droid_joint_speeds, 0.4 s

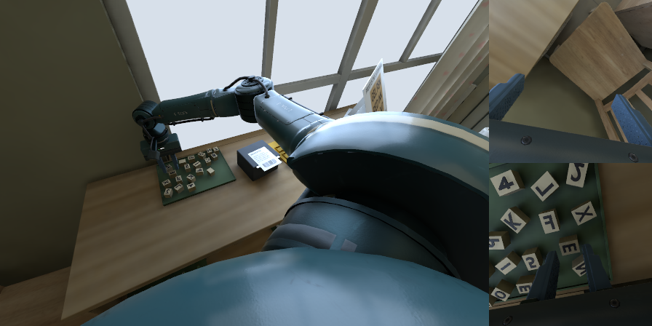R joints 83 33 -97 67 -91 77 -120, 571 -231 829, 0 0 -100, 43 90 0, 30. L joints 105 29 -93 72 101 -98 44, 549 172 1050, 0 0 -100, 0 100 0, 110. Torso joints 366. Base. Head -50 45. Camera 82 -62 1297, 46 -54 -71, -76 -65 0

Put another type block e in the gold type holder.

[-0.07, -0.03, -0.02, -0.04, -0.04, -0.07, -0.01, 0.73, 0.00, 0.00, 0.00, 0.00, 0.00, 0.00, 0.00, 0.00, 0.000, 0.000, 0.000, 0.000, 0.00, 0.00]
